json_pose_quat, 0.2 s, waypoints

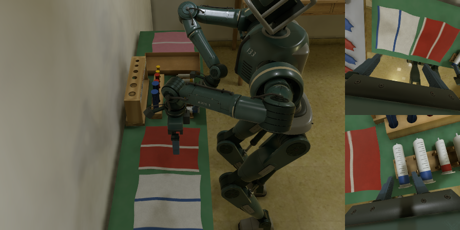R 328 -53 71, 49 1 -87, 1 -100 0, 47. L 394 367 301, 0 0 -100, 0 -100 0, 110. Base. Camera 346 1184 1195, 5 -72 -69, -100 -3 -4
{"right": {"position": [0.328, -0.053, 0.071], "rotation": [0.004, -0.967, -0.006, -0.253], "gripper": 0.047}, "left": {"position": [0.394, 0.367, 0.301], "rotation": [0.000, -1.000, 0.000, 0.000], "gripper": 0.110}, "base": [0.000, 0.000, 0.000]}

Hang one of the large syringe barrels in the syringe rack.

{"right": {"position": [0.328, -0.053, 0.056], "rotation": [0.004, -0.968, -0.006, -0.252]}, "base": [0.000, -0.001, 0.000]}
